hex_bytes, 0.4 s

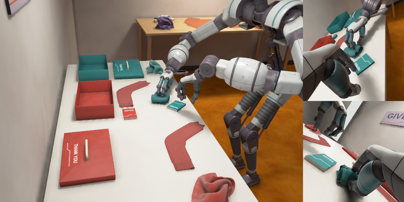R 81 759 1511, -25 81 -53, -34 -59 -73, 14, tips 22 43 151, 30 76 154, 6 78 154. L 210 686 1330, -1 100 0, 72 1 -69, 41, tips 21 -28 154, 30 -88 155, 6 -89 155. Base. Camera 789, 1 47 88, 100 -2 0

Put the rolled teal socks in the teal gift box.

7FC81F7E082A7FE7FEFFF80881F7F78057E17F87FF7DD7FA800800800800800800A85800800800800800800800800800800800800
